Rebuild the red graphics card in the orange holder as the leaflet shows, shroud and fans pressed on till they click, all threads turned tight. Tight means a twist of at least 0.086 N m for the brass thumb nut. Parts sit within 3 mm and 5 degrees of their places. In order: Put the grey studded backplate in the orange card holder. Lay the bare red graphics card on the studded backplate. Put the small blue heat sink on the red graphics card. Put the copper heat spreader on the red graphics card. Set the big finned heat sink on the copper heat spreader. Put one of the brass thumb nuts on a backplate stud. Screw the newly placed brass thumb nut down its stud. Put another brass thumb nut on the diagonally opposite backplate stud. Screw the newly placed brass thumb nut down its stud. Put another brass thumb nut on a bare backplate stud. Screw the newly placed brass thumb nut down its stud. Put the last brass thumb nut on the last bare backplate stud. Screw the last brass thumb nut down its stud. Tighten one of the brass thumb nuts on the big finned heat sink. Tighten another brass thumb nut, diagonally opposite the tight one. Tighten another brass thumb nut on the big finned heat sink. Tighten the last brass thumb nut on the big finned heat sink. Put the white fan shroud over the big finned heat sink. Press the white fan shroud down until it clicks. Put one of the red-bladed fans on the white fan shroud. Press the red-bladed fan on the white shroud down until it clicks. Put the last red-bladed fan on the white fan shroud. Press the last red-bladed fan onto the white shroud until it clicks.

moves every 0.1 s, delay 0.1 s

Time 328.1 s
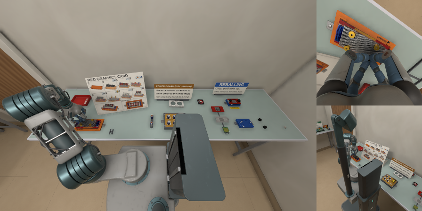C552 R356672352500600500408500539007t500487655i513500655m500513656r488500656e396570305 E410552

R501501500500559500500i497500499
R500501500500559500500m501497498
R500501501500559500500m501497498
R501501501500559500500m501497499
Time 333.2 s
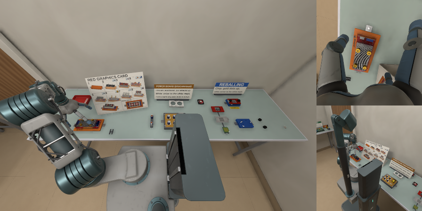C552 R356663352500600500550499586152t500417660i622500639m500588659r376500638e398569301 E410552

Rt500510502m500494502
Rt500510502m500494502
Rt500510501m500494501
Rt500508501m500494502
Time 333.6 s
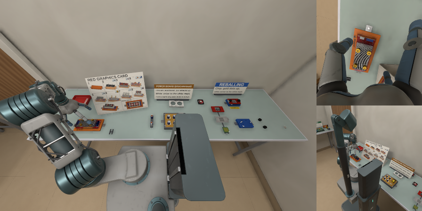C552 R356663352500600500550499586133t500430663i622500639m500581661r376500638e398569301 E410552

Rt500506500m500494501
Rt500505500m500494501
Rm500494501
R500500499t500485496i502500499m500510495
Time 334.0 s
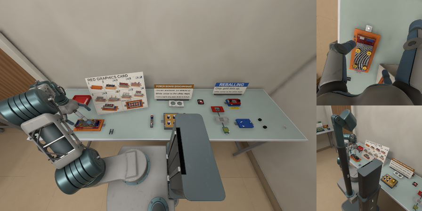C552 R356663352500600500550499586117t500438663i622500639m500574663r376500638e398569301 E410552

R500503495t500488494m500505494
R500508490t500492495
R500513483500499500500t500502497m500495498
R500516479t500509499m500490499e499503487
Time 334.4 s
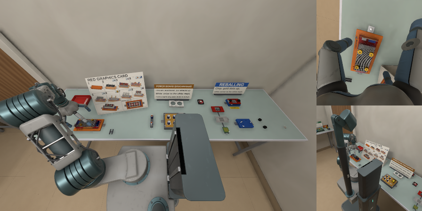C552 R356666349500600500550500587132t500427658i624500638m500578658r376500638e397568300 E410552

R499513481500499501500t500511500m500488500
R500509486t500512500m500488500
R501505494t500512500m500488500
Rt500512500m500488500
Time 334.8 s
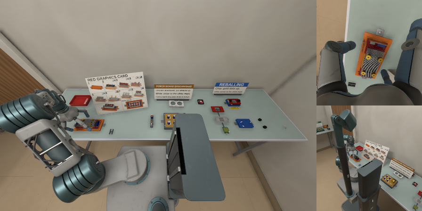C552 R356671342499600500549500587106t500440658i624500638m500565658r376500638e397569295 E410552

Rt500512500m500488500
Rt500512491m500488500
Rt500512481m500488498
Rt500513472m500488489
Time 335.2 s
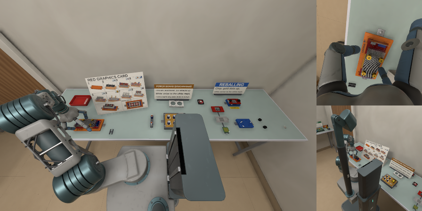C552 R356671342499600500549500587076t500456653i624500638m500551658r376500638e397569295 E410552

Rt500511479m500488481
Rt500511488m500487473
Rt500510496m500489479
Rt500508499m500490487
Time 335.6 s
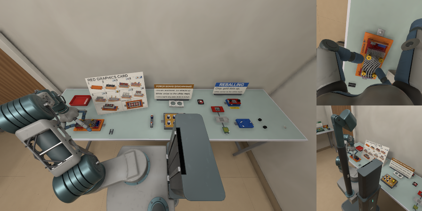C552 R356671342499600500549500587045t500471628i624500638m500535636r376500638e397569295 E410552

Rt500505500m500490495
Rt500504500m500493498
Rm500494499
Rm500495500
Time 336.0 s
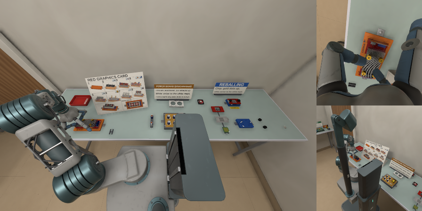C552 R356671342499600500549500587027t500479627i624500638m500525627r376500638e397569295 E410552

Rt500502499i499500501m500497498r501500500
Rt500501500i499500500m500497500r500500499
Rt500503498i499500501m500497497r502500501
Rt500499501i501500499m500499501r499500499
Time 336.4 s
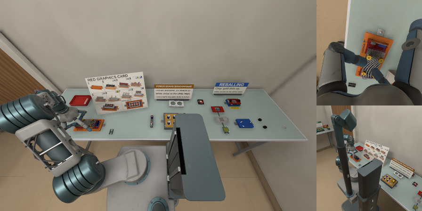C552 R356671342499600500549500587021t500481627i623500639m500521627r377500638e397569295 E410552

Rt500499501i501500499r500500501
Rr499500499
R500502500
R499507499
R499512499500499499500
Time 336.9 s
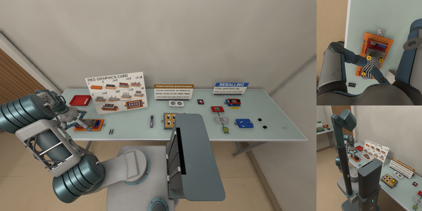C552 R356671342499600500549500587021t500480628i624500638m500520627r376500638e397569295 E410552

R499515499
R500514500500500500500
R500512500
R500508500
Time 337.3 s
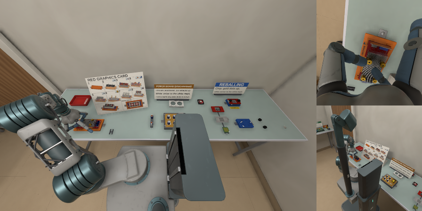C552 R356677342500600500548500587021t500480628i624500638m500520627r376500638e396572297 E410552

hold
hold
hold
Rt500505500m500495500
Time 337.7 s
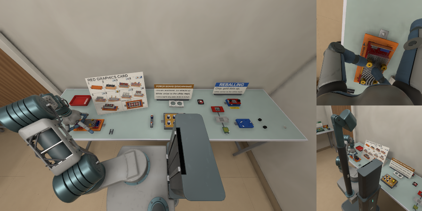C552 R356679342500600500549500587021t500480628i624500638m500520627r376500638e395573297 E410552

hold
Rt500505500m500495500
Rt500505500m500495500
Rt500505500m500495500
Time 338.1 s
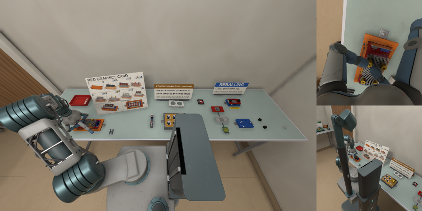C552 R356679342500600500549500587011t500486628i624500638m500515627r376500638e395572297 E410552

Rt500505500m500495500
Rt500501500m500499500
Rt500505494i497500503m500492492r502500502
Rt500510488i495500505m500485483r505500504
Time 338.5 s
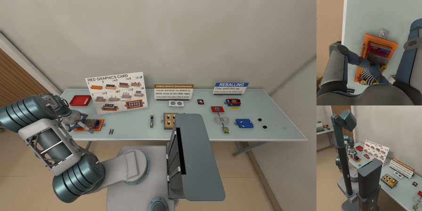C552 R356679342500600500549500587006t500488629i624500638m500513629r376500638e395572297 E410552

Rt500514483i493500506m500480475r507500506
Rt500514484i493500506m500480476r507500506
Ri493500505r507500505
Ri493500505r507500505
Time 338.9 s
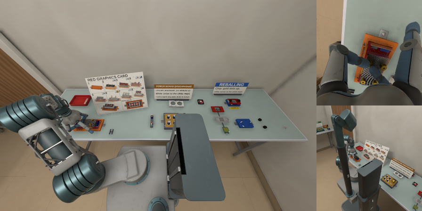C552 R356679342500600500549500587006t500488628i617500644m500513628r383500644e395572297 E410552

Ri493500505r507500505
Ri493500505r507500505
Ri493500505r507500505
Ri494500504r507500504
